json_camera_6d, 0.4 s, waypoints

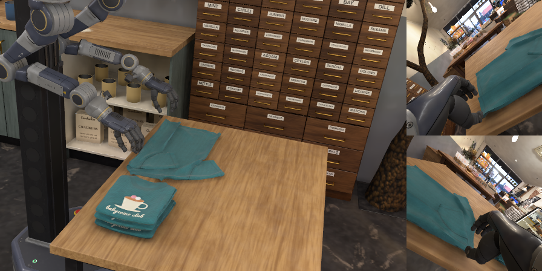R -243 42 1605, 18 91 36, 95 -7 -31, 37, tips 15 21 124, 21 73 125, 4 73 125, -13 74 122, -28 76 110. L -151 -107 1925, 19 91 37, -95 7 31, 38, tips 15 -20 124, 21 -73 125, 4 -73 125, -13 -74 122, -28 -76 110. Base. Camera 1642, 9 -89 -44
{"right": {"position": [-0.243, 0.042, 1.605], "rotation": [0.256, -0.402, 0.879, 0.949, -0.069, -0.308], "gripper": 0.037, "thumb": [0.015, 0.021, 0.124], "index": [0.021, 0.073, 0.125], "middle": [0.004, 0.073, 0.125], "ring": [-0.013, 0.074, 0.122], "little": [-0.028, 0.076, 0.110]}, "left": {"position": [-0.151, -0.107, 1.925], "rotation": [-0.257, 0.410, -0.875, -0.948, 0.068, 0.310], "gripper": 0.038, "thumb": [0.015, -0.020, 0.124], "index": [0.021, -0.073, 0.125], "middle": [0.004, -0.073, 0.125], "ring": [-0.013, -0.074, 0.122], "little": [-0.028, -0.076, 0.110]}, "base": [0.000, 0.000, 0.000]}

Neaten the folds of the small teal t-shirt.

{"right": {"position": [-0.219, 0.017, 1.586], "rotation": [0.257, -0.407, 0.877, 0.961, 0.015, -0.275], "gripper": 0.042, "thumb": [0.015, 0.019, 0.124], "index": [0.021, 0.076, 0.125], "middle": [0.004, 0.075, 0.125], "ring": [-0.013, 0.076, 0.122], "little": [-0.028, 0.077, 0.110]}, "left": {"position": [-0.128, -0.132, 1.906], "rotation": [-0.257, 0.409, -0.875, -0.961, -0.015, 0.275], "gripper": 0.042, "thumb": [0.015, -0.018, 0.124], "index": [0.021, -0.075, 0.125], "middle": [0.004, -0.076, 0.125], "ring": [-0.013, -0.076, 0.122], "little": [-0.028, -0.078, 0.110]}, "base": [0.000, 0.000, 0.000]}
